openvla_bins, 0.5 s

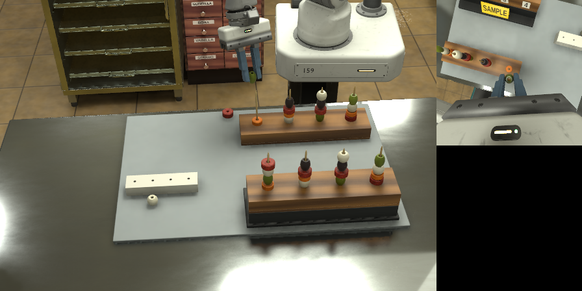R 77 -163 1499, 18 92 34, -93 27 -26, 18. Camera 1930, -4 -76 -65

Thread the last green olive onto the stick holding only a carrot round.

135 142 123 128 128 128 39
